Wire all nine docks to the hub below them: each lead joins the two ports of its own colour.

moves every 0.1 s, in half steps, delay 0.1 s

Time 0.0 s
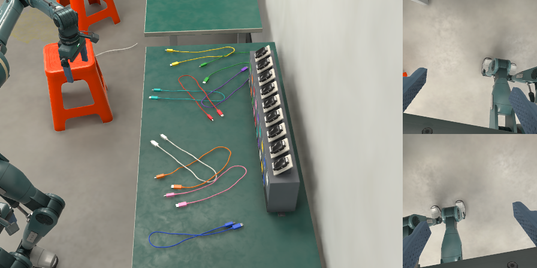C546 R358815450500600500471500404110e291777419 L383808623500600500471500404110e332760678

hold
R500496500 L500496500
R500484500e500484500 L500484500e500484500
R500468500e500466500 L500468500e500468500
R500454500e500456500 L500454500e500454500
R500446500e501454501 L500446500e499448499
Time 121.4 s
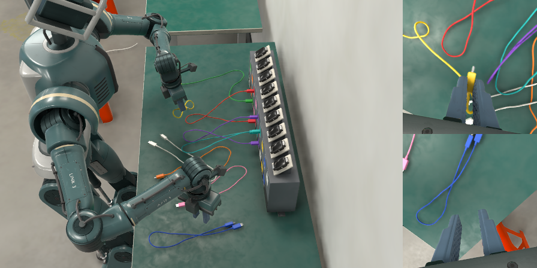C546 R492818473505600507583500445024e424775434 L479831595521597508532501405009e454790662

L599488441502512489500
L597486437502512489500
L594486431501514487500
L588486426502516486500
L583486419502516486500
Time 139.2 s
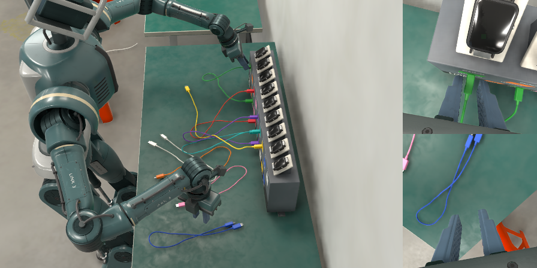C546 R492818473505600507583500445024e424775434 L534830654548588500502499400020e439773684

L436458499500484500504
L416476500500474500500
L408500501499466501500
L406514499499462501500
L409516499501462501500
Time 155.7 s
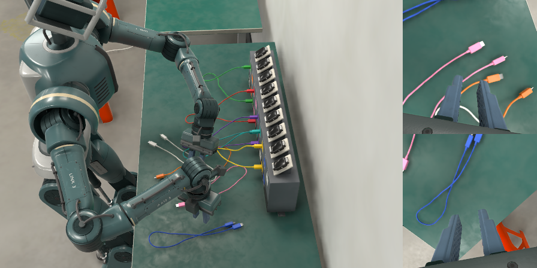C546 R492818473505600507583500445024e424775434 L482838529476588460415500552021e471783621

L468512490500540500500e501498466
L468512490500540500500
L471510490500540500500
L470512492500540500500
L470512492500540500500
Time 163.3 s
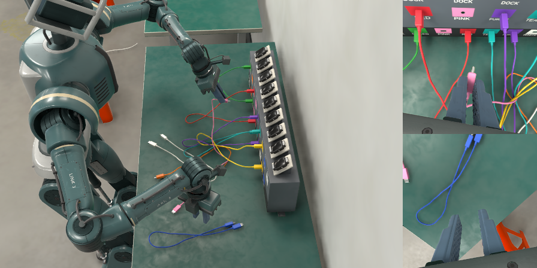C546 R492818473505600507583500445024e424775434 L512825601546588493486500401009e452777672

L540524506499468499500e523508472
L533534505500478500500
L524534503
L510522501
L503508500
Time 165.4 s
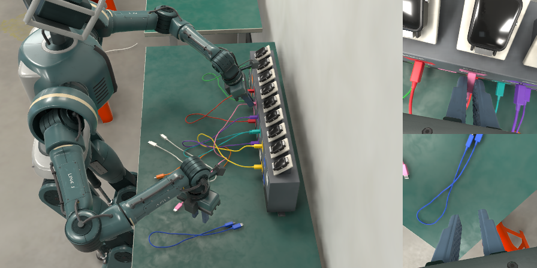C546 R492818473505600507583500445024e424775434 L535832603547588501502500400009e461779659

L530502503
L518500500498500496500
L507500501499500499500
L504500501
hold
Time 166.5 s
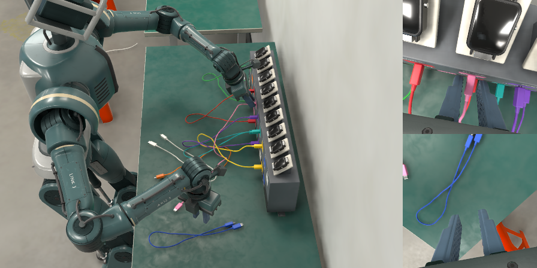C546 R492818473505600507583500445024e424775434 L536832603547589501502500400020e461778659

L497498500
L493488499
L483472498
L465452491499502499500
L451444480500502497500
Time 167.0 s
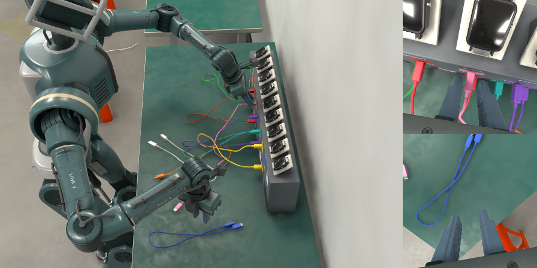C546 R492818473505600507583500445024e424775434 L534828602547588501502500400020e460777661

L457454464501502496500
L473472452501502493500
L488480441500502492500
L497486441500504492500
L512508454500504494500e517504467
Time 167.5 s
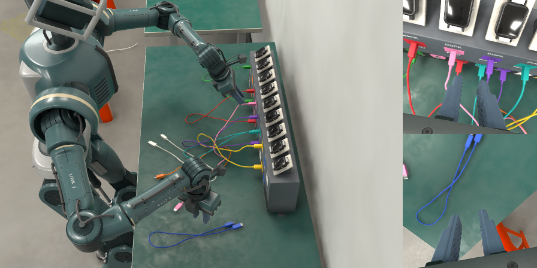C546 R492818473505600507583500445024e424775434 L526819591552585499500499400020e463776657

L524534473500502497500e511510472
L526542489e505516480
L522534496e501512490
L511520499
L503508500
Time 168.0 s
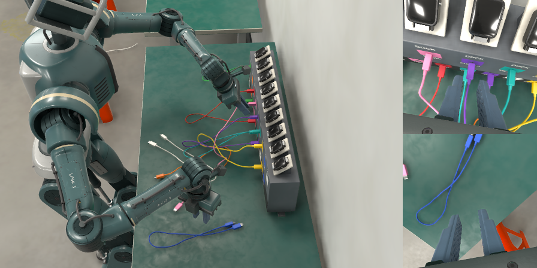C546 R492818473505600507583500445024e424775434 L531826586554584498499499400020e465778652

hold
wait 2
L506506500
L510514501
L513522501
L514522499
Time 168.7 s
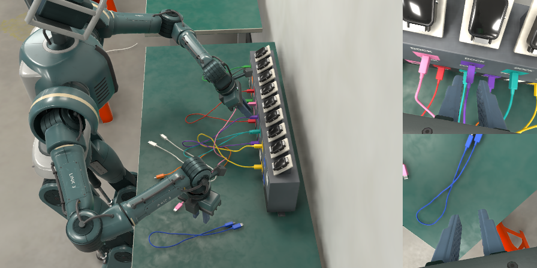C546 R492818473505600507583500445024e424775434 L532828586554584498498499400020e465779651

L514522499
L511518499
L506512500
hold
L500500500
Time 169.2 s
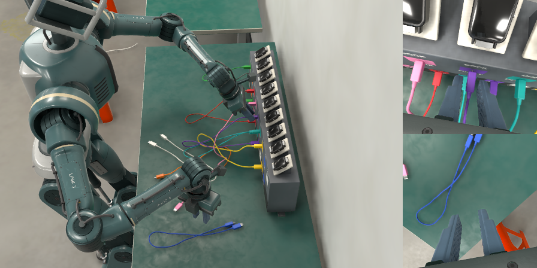C546 R492818473505600507583500445024e424775434 L535833586554584498499499400020e465781650

L501500501500502500480
hold
hold
L500498500
hold
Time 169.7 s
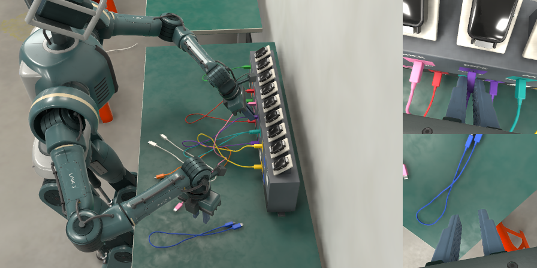C546 R492818473505600507583500445024e424775434 L535833586553585498498499400009e465781650

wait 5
L501498499500496494500
L504498498499494489500
L511498499501494487500
L518498500499496489500
L527498500501498490500
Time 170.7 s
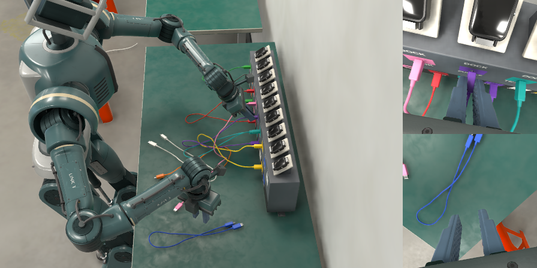C546 R492818473505600507583500445024e424775434 L535833585558582500502499400009e465782649

L534498501501500490500
L533498502
L530498503
L517496502498500496500
L507496501499500499500
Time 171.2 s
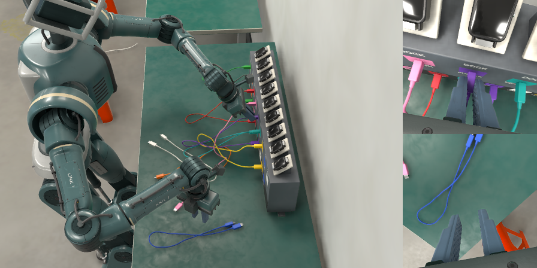C546 R492818473505600507583500445024e424775434 L536833586558581501502500400009e465783649

L504496501
hold
hold
L506496500500500497511
hold
hold
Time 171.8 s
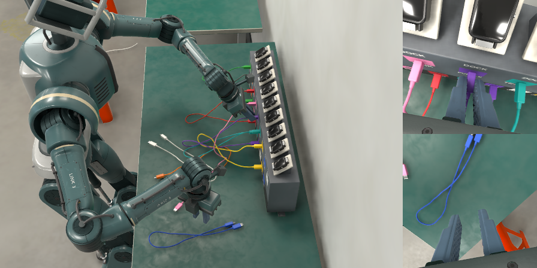C546 R492818473505600507583500445024e424775434 L536832586558581500502499400019e465782649

hold
L497500500
L489488501
L477474498500502500504
L464460489500510500500e498480520
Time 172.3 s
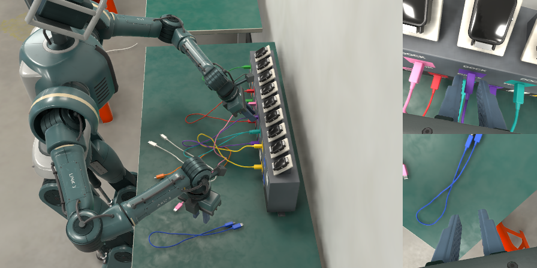C546 R492818473505600507583500445024e424775434 L535831586559581500502499400020e464782651

L453458477499520501500e498476523
L454472467500530503500
L459492458500536503500
L465500455500538503500
L466502454500540503500
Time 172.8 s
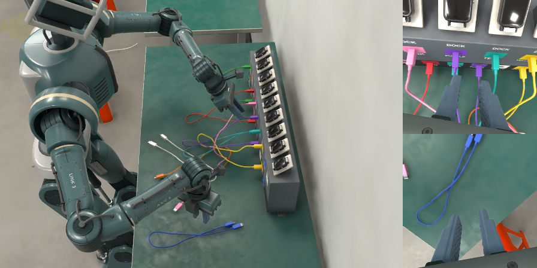C546 R492818473505600507583500445024e424775434 L524824578556581487479499402024e464779655

L468504455503540503500
L468506455503540503500
L466508454500540503500
L465508455500540503500
L465512455501540501500e505494494
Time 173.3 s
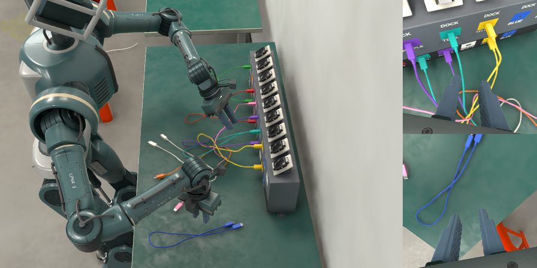C546 R492818473505600507583500445024e424775434 L515825566546583469445499416024e464779654

L465512455501540501500
L466516457503538503500
L465516455502538504500
L465516455501540501500
L466516457501540501500
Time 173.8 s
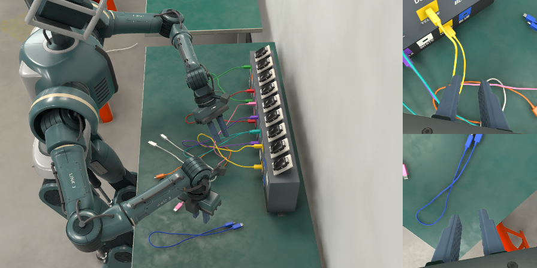C546 R492818473505600507583500445024e424775434 L506829554532584456420499441024e466778650

L466518457501540501500
L466516457501540501500
L464516457501538501500
L464516457503538500500
L464518457504540501500
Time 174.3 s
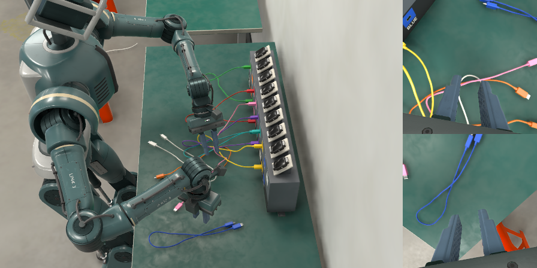C546 R492818473505600507583500445024e424775434 L497833543514585449404500473024e469780642

L466518457504540501500e510500458
L465518455501540501500e509504454
L465516455501540499500e507502456
L464518457503540500500e504510450
L464516457503538500500e503510449
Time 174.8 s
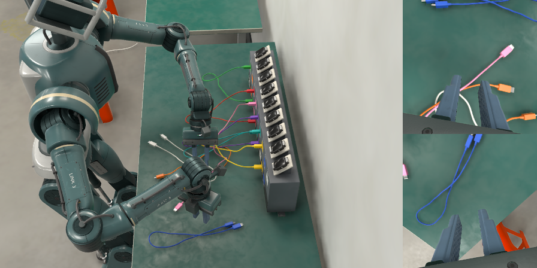C546 R492818473505600507583500445024e424775434 L488838531496586450400500509024e471781630

L462516455501538501500e500510446
L462516458501540499500
L464516457501540499500
L462516455501540499500
L462516455501538499500
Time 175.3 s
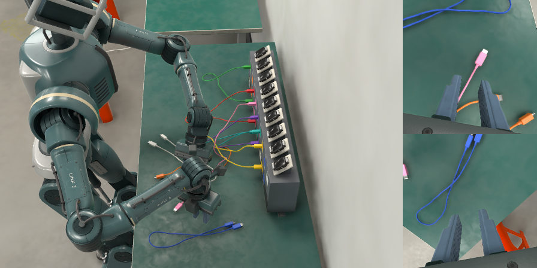C546 R492818473505600507583500445024e424774434 L478842520479587456410500543024e470784614

L465516461501536499500
L476524473500524500500
L488530486500512500500
L497522497500504500500
hold
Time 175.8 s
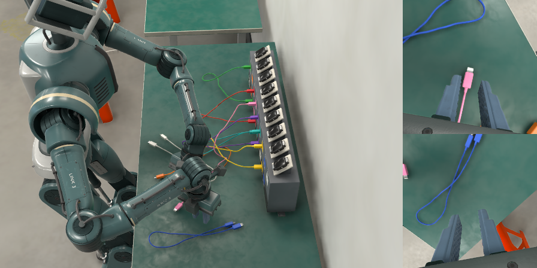C546 R492818473505600507583500445024e424774434 L472848513470588462422500562024e468787604

hold
L500500500
hold
hold
hold
L501502499
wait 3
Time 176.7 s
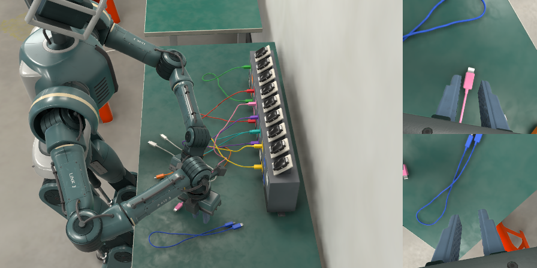C546 R492818473505600507583500445024e424774434 L472849512470588462422500562024e467787604

L499512501
L497524500500502500500
L497534500
L499536499
L499534501
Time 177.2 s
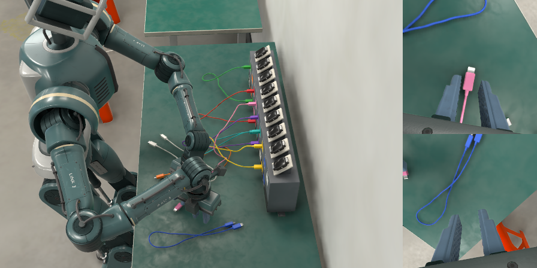C546 R492818473505600507583500445024e424774434 L471855512470588462422500563024e466790603

L499524499
L499512499
hold
L501500501
L501500501500500500476
hold
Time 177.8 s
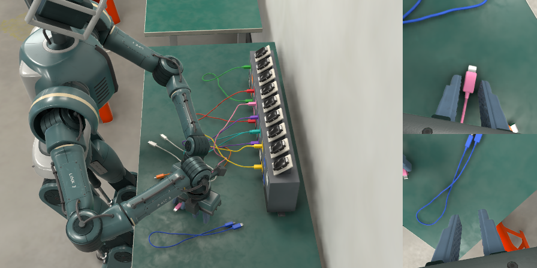C546 R492818473505600507583500445024e424774434 L471858512470588462422500563024e464792602

hold
hold
hold
hold
L500482500e509486505
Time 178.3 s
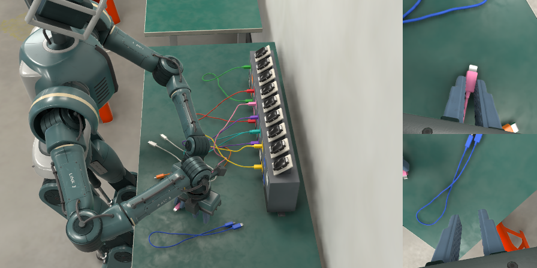C546 R492818473505600507583500445024e424774434 L471858512470588462422500563013e464792602

L499468507500496500500e517480518
L497468540500484500500e522484563
L491480576500470500500e520490607
L490486595500462500500
L487488601500460500500
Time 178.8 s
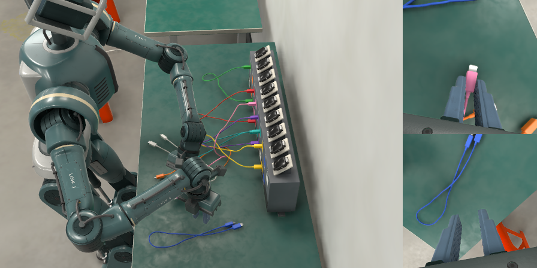C546 R492818473505600507583500445024e424774434 L470852526478588457412501547013e469788621

L487490601501462501500
L487490601501460501500
L487490601500460500500
L487490601500460500500
L487490601501460501500
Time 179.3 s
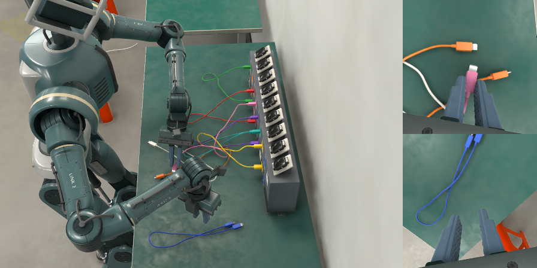C546 R492818473505600507583500445024e424775434 L467849552494588452401501513013e462786652

L487490601501460501500
L487490601500460500500
L487490601500460500500e430480593
L487490604501460501500
L487490604501460501500
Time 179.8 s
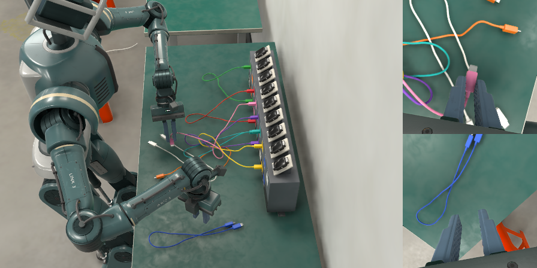C546 R492818473505600507583500445024e424775434 L463846579511588454403500477013e444782677

L487490601500460500500
L488488597500462500500
L492470578501470501500
L499450552501478501500
L520442526500484500500
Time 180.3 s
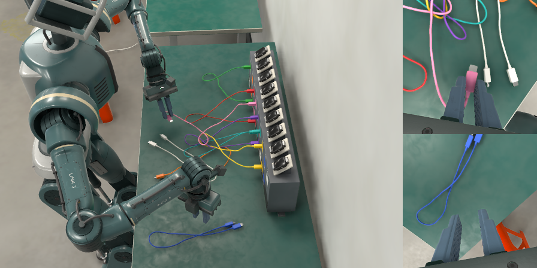C546 R492818473505600507583500445024e424775434 L461839601524588460414500449013e424772691

L547444510500486500500
L581460505500482500500
L605476506500476500500e551496479
L618484506500472500500
L618484506500470500500
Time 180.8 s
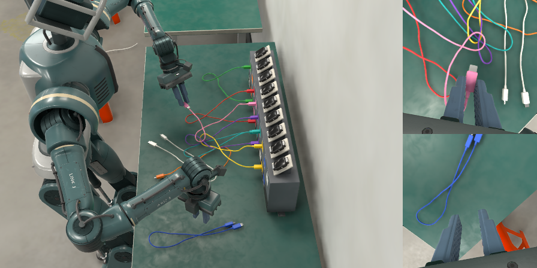C546 R492818473505600507583500445024e424775434 L482830603530589465425500434013e432769689

L617484508500466500500
L611482508501462499500
L598482507501460499500
L583484507500460497500e545500465
L560488508499464499500
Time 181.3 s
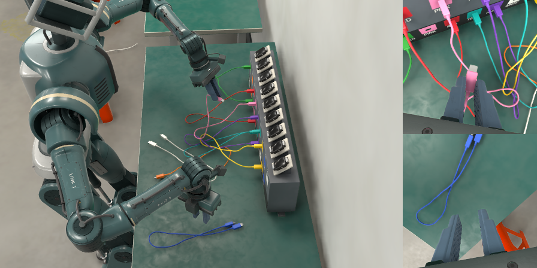C546 R492818473505600507583500445024e424775434 L509826605540589477451500413013e445771680

L539492505500468500500
L520498505500470500500
L510500504501468499500
L493504505501466499500
L479512503500462500500
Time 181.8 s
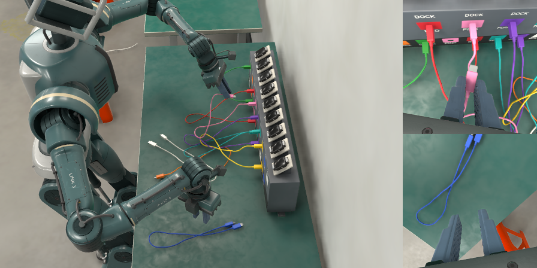C546 R492818473505600507583500445024e424775434 L514825606545589490479500402013e450772676

L470532503500462500500
L470558500500466500500
L483586498500480500500e501538484
L501602499e500540482
L525590511497500500500e498530487
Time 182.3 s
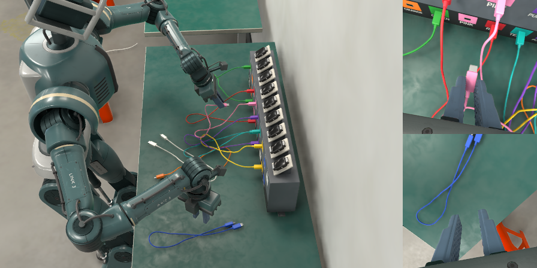C546 R492818473505600507583500445024e424775434 L510842606546589501502500400013e450780672

L541564526
L543532530
L535510526
L522498514
hold
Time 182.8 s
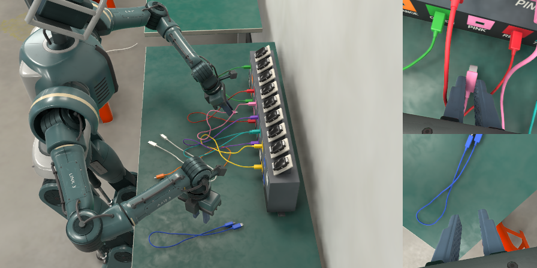C546 R492818473505600507583500445024e424775434 L519851612546589499501498400013e450782671

hold
hold
L513500501
L528500501
L543498501
L548498500
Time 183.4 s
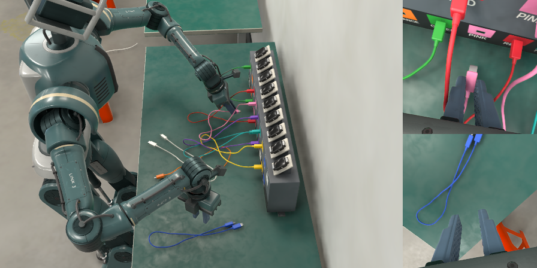C546 R492818473505600507583500445024e424775434 L522851612546589499501498400013e452782669

L547498499
L543498501501498499500
L531500501
L521500500
L520500502
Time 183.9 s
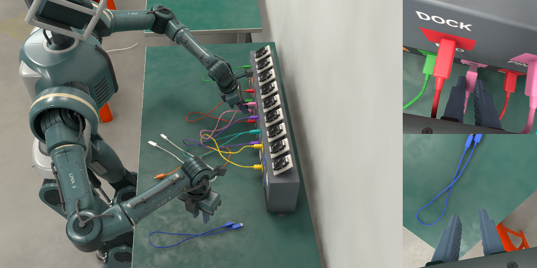C546 R492818473505600507583500445024e424775434 L533851612546589500502499400013e456783664

L526500501500500497500
L531500501500500494500e509496490
L534500501500500492500e509496490
L531500501
L528500501
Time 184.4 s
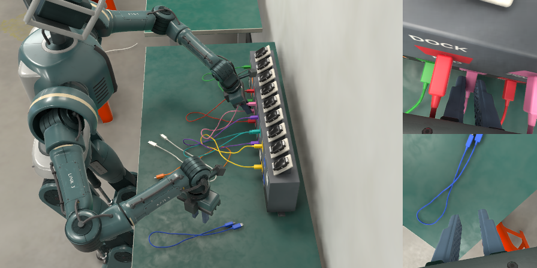C546 R492818473505600507583500445024e424775434 L535851613546589501503499400013e458782662

L517500502500502494500
L504500501499502499500
L503500500
hold
hold
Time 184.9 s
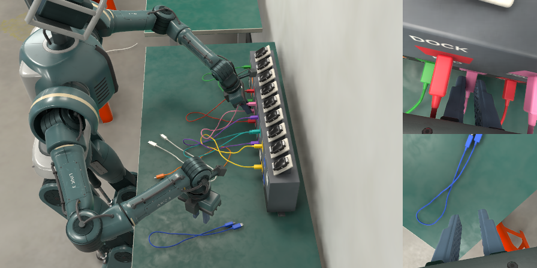C546 R492818473505600507583500445024e424775434 L535851613546589500502499400013e457782663

hold
L504500498500500500511
hold
hold
L499500501
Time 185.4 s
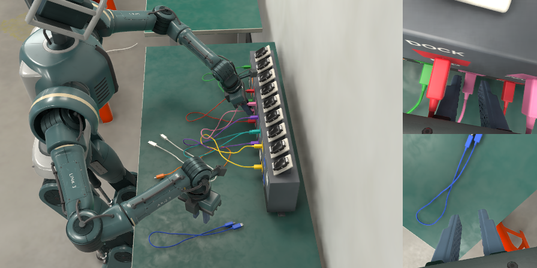C546 R492818473505600507583500445024e424775434 L535850612546589500502499400024e458782662

L499498501
L493486502
L486466501
L473436500
L463414499
L456404493500508500500e485456538
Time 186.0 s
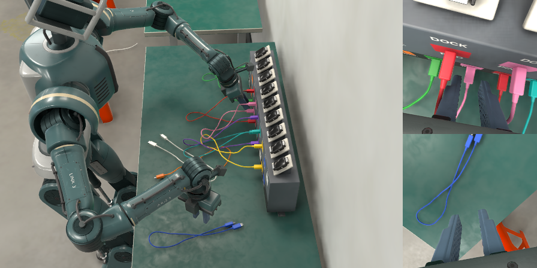C546 R492818473505600507583500445024e424775434 L530839613546589500502499400024e455777668

L454408486500516500500e485456535
L459440477500526500500e487472523
L467472468500534500500e491482516
L473494465500540500500e493490510
L475500465501540501500e496498504
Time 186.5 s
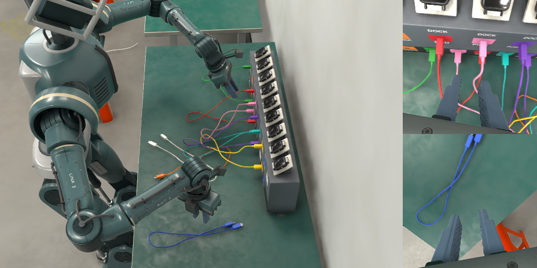C546 R492818473505600507583500445024e424775434 L520825606546588489478499403024e452770674

L477502463500540503500
L478504462499540501500
L478504464500540500500
L477504466500540500500
L475504465500540500500
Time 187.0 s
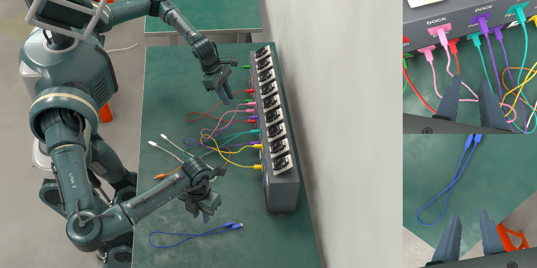C546 R492818473505600507583500445024e424775434 L514826597538589474444499417024e452771674

L477506463500538500500
L478506464500538500500
L478508464500540500500
L477510466500540500500
L475510465500540500500e513500485
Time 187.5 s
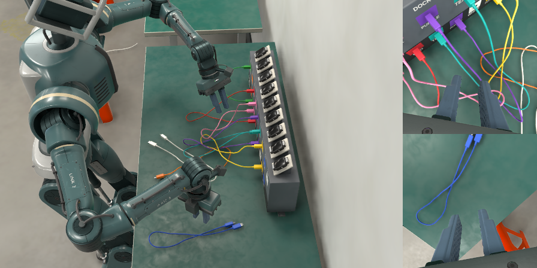C546 R492818473505600507583500445024e424775434 L508827588527588462419500442024e454772672

L477510466500538500500e513500485
L478510464500538500500e515500484
L475510465499540501500
L475510465500540500500
L475512465500540500500
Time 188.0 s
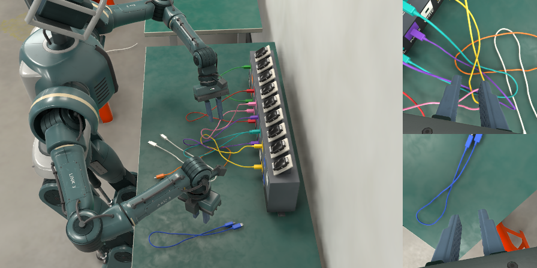C546 R492818473505600507583500445024e424775434 L502830578512588455404500474024e457773667

L477514466500540500500
L477512466500540500500
L475512465500540500500
L475512465500538500500
L477512466500538500500
